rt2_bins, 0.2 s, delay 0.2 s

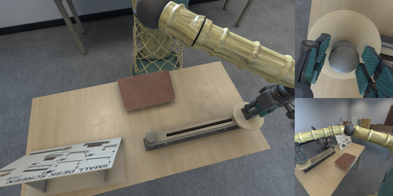R 827 296 902, 0 -1 -100, 13 -99 1, 52. Base. Camera 1043 -153 1507, -46 2 -89, 7 100 -1

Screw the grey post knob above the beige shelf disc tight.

0 128 128 128 128 128 105 184 128 128 128
